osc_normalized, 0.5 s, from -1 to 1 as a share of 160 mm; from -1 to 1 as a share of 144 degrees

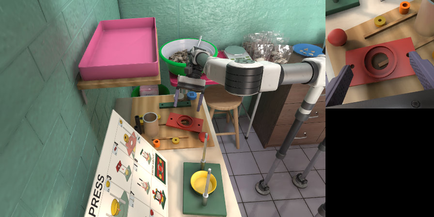R 687 -215 83, 40 62 -68, 88 -47 9, 87. Base. Camera 919 444 678, -15 -74 -65, -97 23 -5

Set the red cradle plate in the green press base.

[0.041, 0.084, -0.131, 0.000, 0.000, 0.000, -0.59, 0.000, 0.000, 0.000]
